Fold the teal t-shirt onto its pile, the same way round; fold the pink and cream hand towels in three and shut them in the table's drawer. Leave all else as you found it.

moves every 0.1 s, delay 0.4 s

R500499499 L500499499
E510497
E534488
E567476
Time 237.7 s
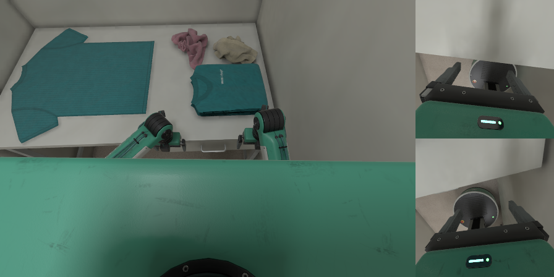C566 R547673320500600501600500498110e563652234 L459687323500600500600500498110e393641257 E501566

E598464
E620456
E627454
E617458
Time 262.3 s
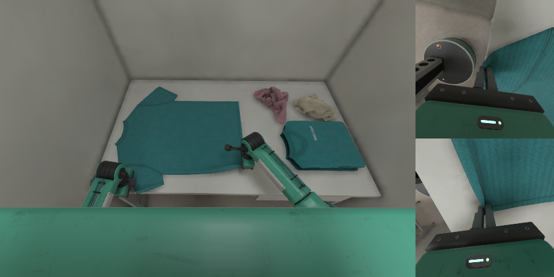C557 R544704342500600500502500600006e593646262 L415702312500600500502500600005e401645219 E500557

R500499468 L500499468
R500499479 L500499480
L500499493
hold
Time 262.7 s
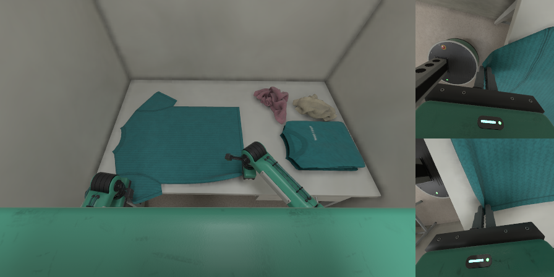C557 R544704330500600500502500600006e596647253 L415701300500600500502500600005e400642208 E500557

hold
hold
hold
hold
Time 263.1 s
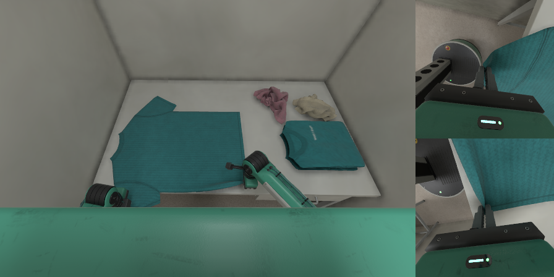C557 R543703322500600500502500600006e599646247 L414700292500600500502500600005e399638201 E500557

L500500498
hold
hold
hold
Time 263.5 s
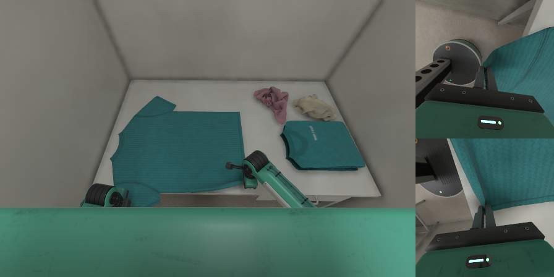C557 R543703322500600500502500600006e599646247 L414700292500600500502500600005e400638200 E500557

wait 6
R500495501501500500500 L501484505501500500500
R501490503502500500500 L501470510502500500500
R501488504502500500500 L500465514503500500500
R501488505502500500500 L500467516503500500500
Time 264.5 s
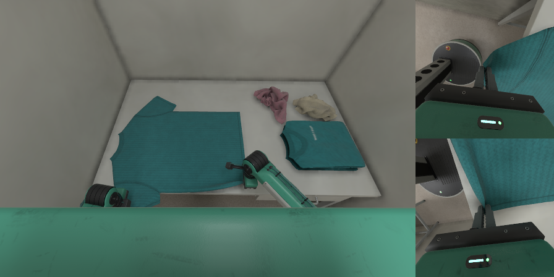C557 R543704322500600500502500600006e599646247 L414700292500600500502500600005e400638200 E500557

R501489507 L501469519503500500500e494504519
R502489508502500500500 L500471521503500500500
R501490508 L500474522503500500500
R501490508501500500500 L501476523
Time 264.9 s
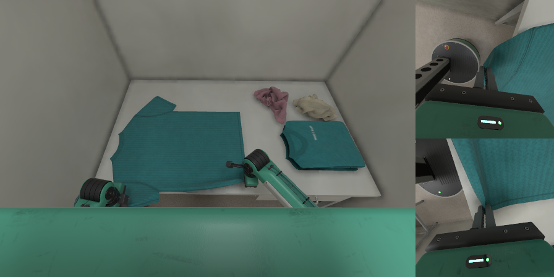C557 R543700323500600502502498600006e599646247 L414690296500600503502497600005e399638202 E500557

R501490509499500500500 L501477526
R501490511497500500500 L500478529499500500500
R501491513496500500500 L501479533497500500500e487503549
R500490515496500500500 L501479537497500500500e471493556
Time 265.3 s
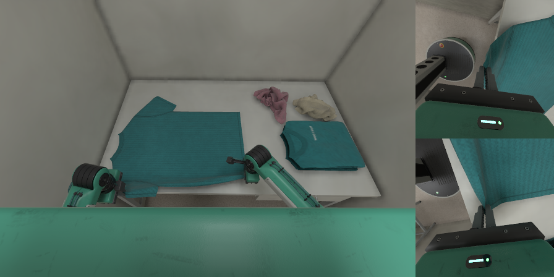C557 R544696326500600504502496600006e600646249 L415678305500600507502493600005e397641211 E500557

R500491515495500500500 L500481538497500500500e463484556
R501492515495500500500 L500484538497500500500e466479555
R501494515496500500500 L501488538498500500500e473478552
R501496514496500500500 L501492538498500500500e481479548
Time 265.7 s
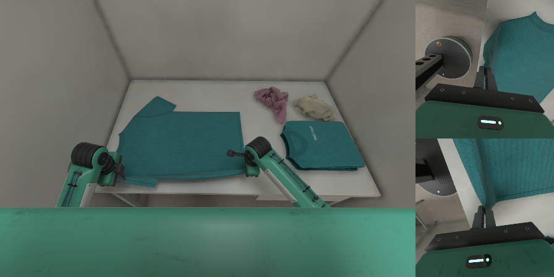C557 R544692332500600501502499600006e598645256 L415669318500600506502494600005e394644229 E500557

R501498513495500500500 L501498538497500499500e487480547
R501501513495500500500 L501504538496500499500e491480545
R500503512494500500500 L501510539496500500500e493477545
R500505511494500500500 L501515540496500500500e501481542
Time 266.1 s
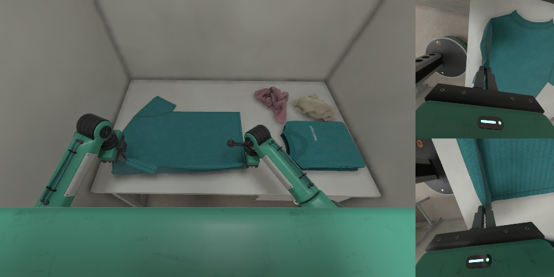C557 R545689338500600494502506600006e596645264 L415662335499600501502499600005e381636252 E500557

R501506511495500500500 L500518538496500500500e513491537
R501507510495500500500 L501520535496500500500
R501507508495500500500 L502521530496500500500
R501507505495500500500 L502521526497500500500
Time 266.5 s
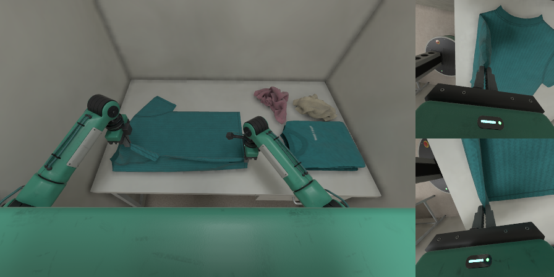C557 R544689344500599485502515599006e592643272 L416664352500600495502505600005e376626272 E500557

R501507503495500500500 L502520521497500500500
R500507503495500501500 L501521517497500500500
R500507502496500501500 L501522516498500500500
R501508502496500500500 L501522515498501500500
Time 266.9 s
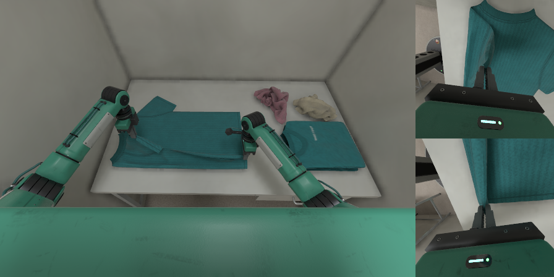C557 R545693349500597477502523597006e588642278 L415673368500599487501513599005e383624287 E500557

R500508502496500500500 L501522514498501500500
R500508501496500500500 L501524512497500501500
R500509500496500500500 L501525510497500501500
R500509500495500500500 L500525508498500500500
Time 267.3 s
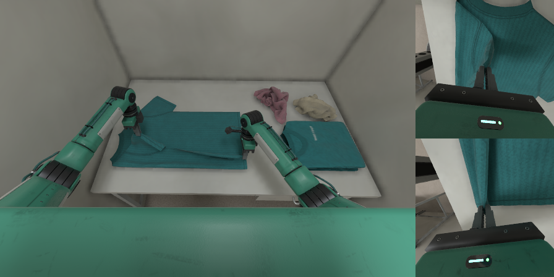C557 R545696350499595470502530595006e585641282 L416683376500598482501518598005e392623295 E500557

R500510500495500500500 L500527505498500500500
R500509499496500500500 L501526502497500500500
R500505498 L501515500
hold
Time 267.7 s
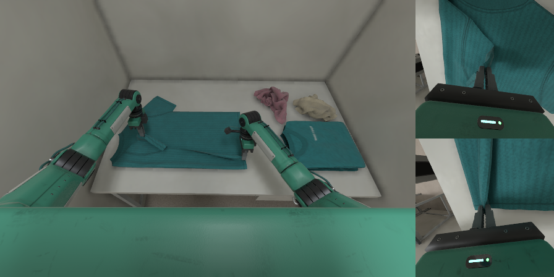C557 R544701351499593463502537593006e582639285 L416694382499597477502523597005e401621304 E500557

hold
hold
hold
hold
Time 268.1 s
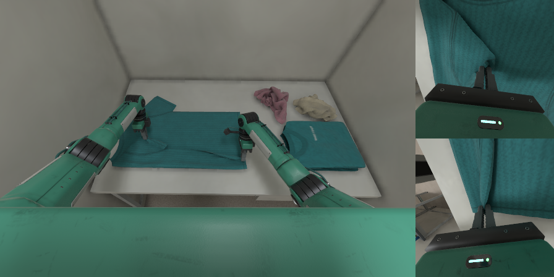C557 R544704351499591458502542591006e579638288 L416704384500596474502526596005e411619310 E500557

R501500501 L501498500
hold
hold
hold
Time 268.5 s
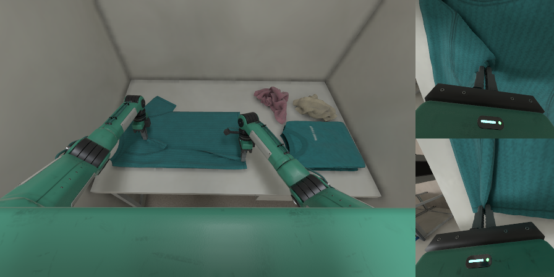C557 R544704351499591458502542591006e579638288 L416704384500597474502526597005e410619310 E500557

R500499502502500500500 L500499502503500500500
R500500505504500500500 L501498505505500500500
R501499506506500500500 L501498506506500500500
R501499506506500500510 L500499506506500500510
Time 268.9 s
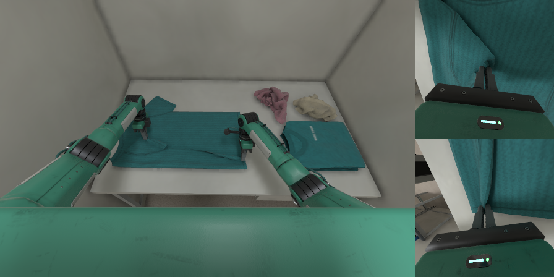C557 R544705351499591458502542591006e579638288 L416704384500597474502526597005e411619310 E500557

R500499506506500500500 L500499506505500500500
R500499506507500500515 L501499506505500500517
R501500505507500500500 L501500506505500500500
R500500506507500500500 L501500506505500500500
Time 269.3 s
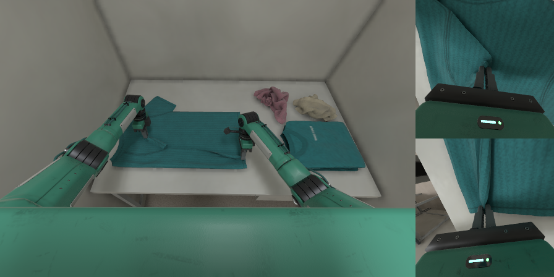C557 R544704354499593464502536593008e580638288 L416704387500598481502519598005e409620309 E500557

R500499507508500500500 L501499508506500500500
R501499509508500500500 L500499510508500500500
R501499511508500500500 L500498512508500500500
R500499513508500500500 L500498514508500500500
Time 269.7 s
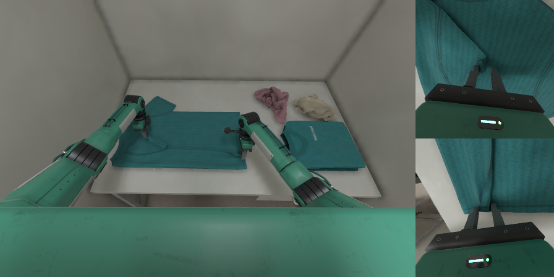C557 R544705357499596473502527596031e582639286 L416704390500599488502512599030e408620308 E500557

R500499514508500500500 L501498515508500500500
R501498515509500500500 L501498514508500500500
R501498516509500500500 L501497514509500500500
R500497516508500500500 L500497512509500500500
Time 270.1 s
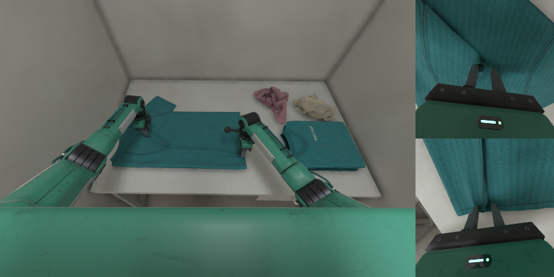C557 R544705362500599485502515599031e583640285 L416704396500600499502501600030e408621307 E500557

R500494517506500500500 L500494509508500500500
R500490517505500500500 L500490508507500500500
R500484518504500500500 L500484507506500500500
R501479520504500500500 L501479507506500500500
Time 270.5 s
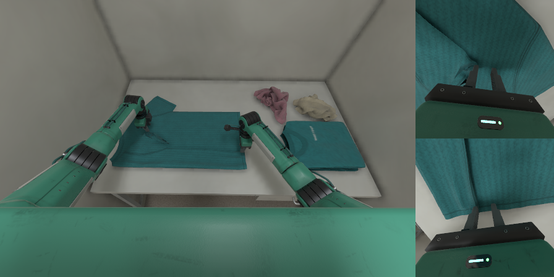C557 R545704368500600496502504600031e584639285 L416704402500600510502490600030e408621307 E500557

R501475522504500500500 L501474506506500500500
R501475520504500500500 L500474504506500500500
R500483512 L500483502
hold
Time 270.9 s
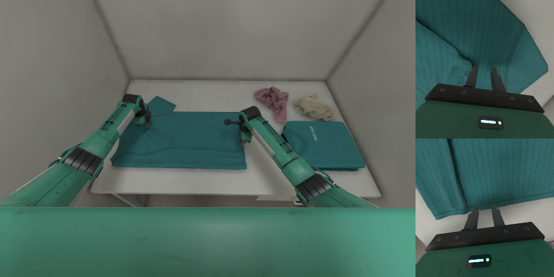C557 R545699377500600504502496600031e583637288 L416699406500598521502479598030e405623304 E500557

R501499499
hold
hold
hold
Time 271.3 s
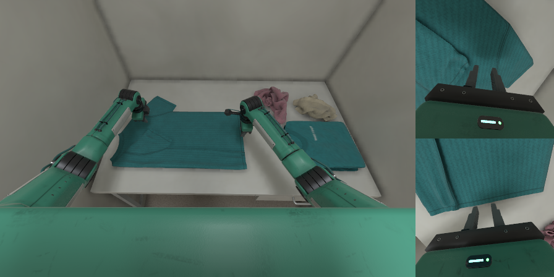C557 R545691384500600509502491600031e583634293 L416691408500596527502473596030e401623302 E500557

R500499498
hold
R500499498
hold
hold
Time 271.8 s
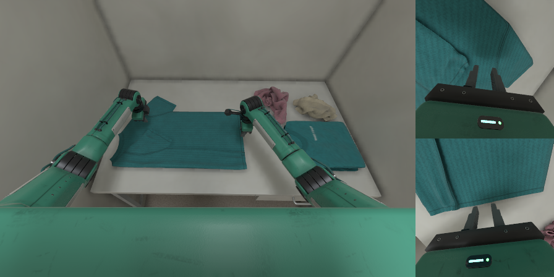C557 R545691384500600509502491600031e583634293 L416691408500596527502473596030e401623302 E500557

hold
B502500500
B509500500
L501499499 B519500500
B529500500
L501502502500500500500 B537500500
